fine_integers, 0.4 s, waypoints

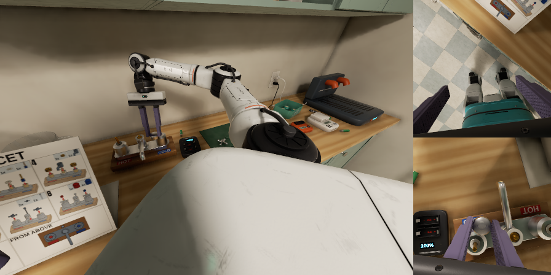R 453 -444 142, -11 27 -96, 93 37 -1, 35. L 304 29 324, 0 0 -100, 0 -100 0, 128. Base. Head -71 39. Camera 97 -81 495, 25 -73 -63, -95 -32 0
45344,-44426,14220,-16233,-23863,-2335,3506,30387,2869,32435,31405,32,24,12800,0,0,0,-12463,6876

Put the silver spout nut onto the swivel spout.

52398,-43354,15330,-15596,-24384,-2314,49,30423,2834,32435,31400,29,8,12800,-2,2,2,-12374,6874
